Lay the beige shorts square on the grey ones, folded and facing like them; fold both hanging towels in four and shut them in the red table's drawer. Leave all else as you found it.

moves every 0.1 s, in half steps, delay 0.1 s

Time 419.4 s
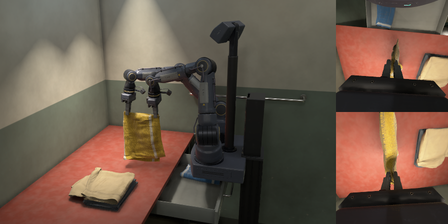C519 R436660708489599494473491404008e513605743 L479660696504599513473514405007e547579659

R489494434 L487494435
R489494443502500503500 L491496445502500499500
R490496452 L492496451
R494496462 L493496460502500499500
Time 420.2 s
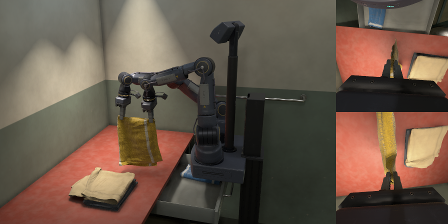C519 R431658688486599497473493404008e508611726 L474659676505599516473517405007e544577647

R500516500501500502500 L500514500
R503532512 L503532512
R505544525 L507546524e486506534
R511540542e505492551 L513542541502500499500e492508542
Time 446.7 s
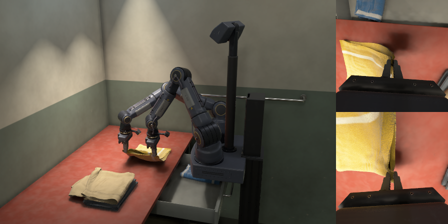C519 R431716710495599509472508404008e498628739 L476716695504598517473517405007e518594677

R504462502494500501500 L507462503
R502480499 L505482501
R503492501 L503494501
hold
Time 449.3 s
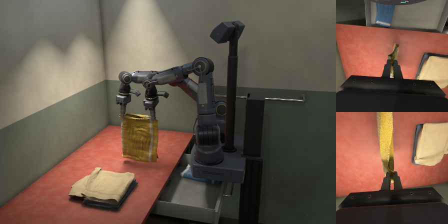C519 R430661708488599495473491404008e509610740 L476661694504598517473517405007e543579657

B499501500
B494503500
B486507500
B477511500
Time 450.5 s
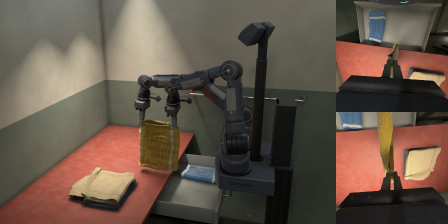C519 R465661675488599495473491404008e545610707 L512661661504598517473517405007e579579624

B438531500
L503498498 B441530500
B444529500
B447527500
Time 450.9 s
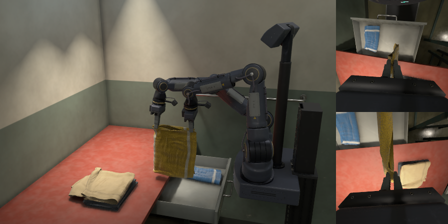C519 R486661655488599495473491404008e566610687 L532661641504598517473517405007e600579604

B453524500
B460520500
B469516500
B476512500
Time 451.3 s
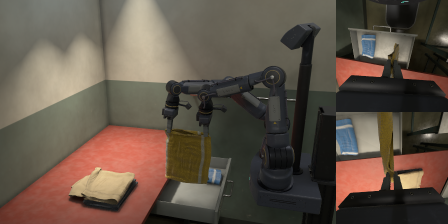C519 R501661641488599495473492404008e580610674 L547661627504598517473518405007e614579591

B485508500
hold
hold
hold
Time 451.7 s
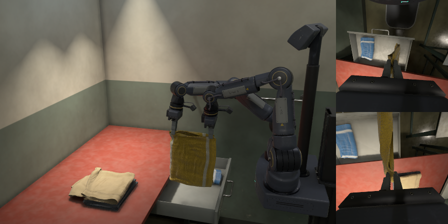C519 R504661638488599495473492404008e583610671 L550661625504598517473517405007e617579588

hold
hold
hold
hold
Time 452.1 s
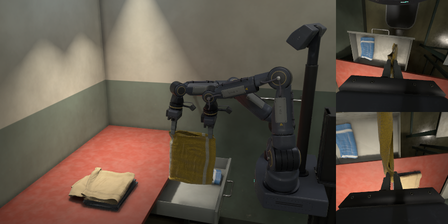C519 R504661638488599495473491404008e583610671 L550661625504598517473517405007e617579588

hold
hold
hold
hold
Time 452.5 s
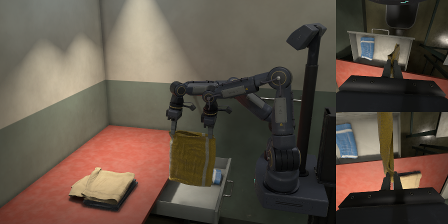C519 R504661639488599495473491404008e583610671 L550661625504598517473517405007e617579588

hold
hold
hold
hold
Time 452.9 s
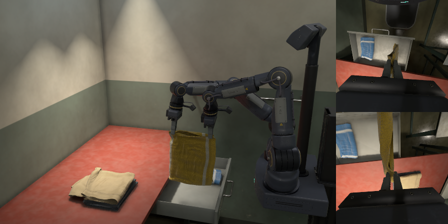C519 R504661639488599495473491404008e583610671 L550661625504598517473517405007e617579588

hold
hold
hold
hold
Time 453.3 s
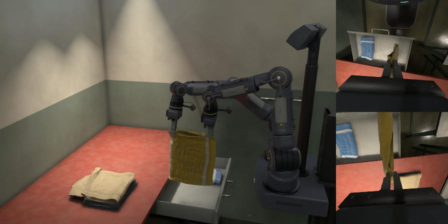C519 R504661639488599495473491404008e583610671 L550661625504598517473517405007e617579588

hold
hold
hold
hold
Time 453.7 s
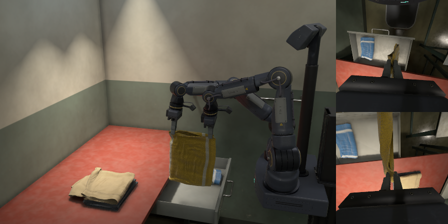C519 R504661639488599495473491404008e583610671 L550661625504598517473517405007e617579588

hold
hold
hold
hold
hold
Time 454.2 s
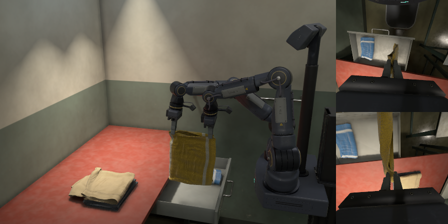C519 R504661639488599495473491404008e583610671 L550661625504598517473517405007e617579588

hold
hold
hold
hold
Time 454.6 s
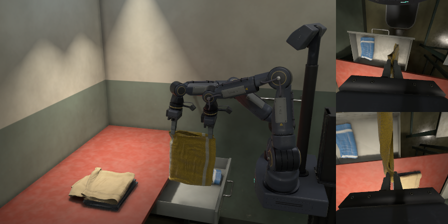C519 R504661639488599495473491404008e583610671 L550661625504598517473517405007e617579588

R500510493 L500510493
R499522487 L499522487
R494538478502500499500 L497538479
R492546475503500501500 L494548474
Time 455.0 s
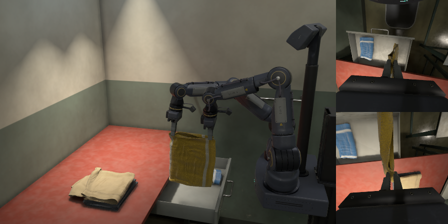C519 R503665637488599495473492404008e582612670 L549664623504598517473517405007e616579588

R492552475503500501500 L494554474
R493552476503500501500 L496554474
R494554478503500501500 L497554476
R496554477503500501500 L497556476e472510519
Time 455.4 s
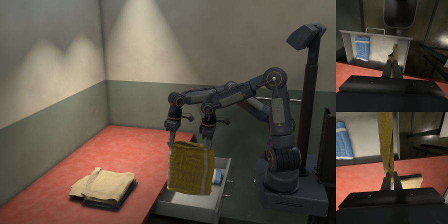C519 R501676631489599497473494404008e579616666 L548676618505598517473518405007e611580589

R497558479 L497560479
R496560481 L497562479
R496556486 L499558482
R500552493 L501554490
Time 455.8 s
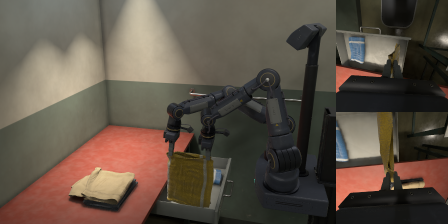C519 R500689627489599498473495404008e576621664 L546689613505598517473517405007e604583593

R506538518 L509542515
R513530541 L515532540
R518520557 L519522556
R520518560e510492552 L520520560e506518545
